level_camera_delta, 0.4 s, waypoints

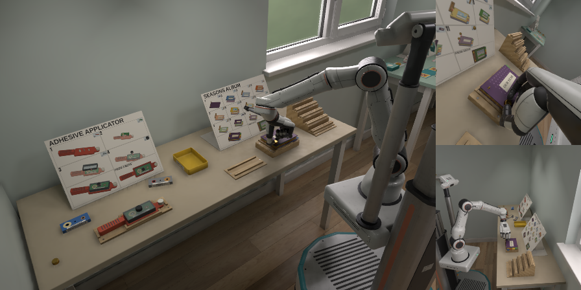R 247 865 1334, -2 100 1, 70 1 71, 6, tips 24 46 154, 26 84 156, 9 62 95, -14 58 85, -30 57 76. Base. Camera 924, -2 54 84, 100 4 0

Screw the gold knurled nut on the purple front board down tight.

R499503498498603499494t500505498i500494498m500502497r499502497l500501500 B500500500
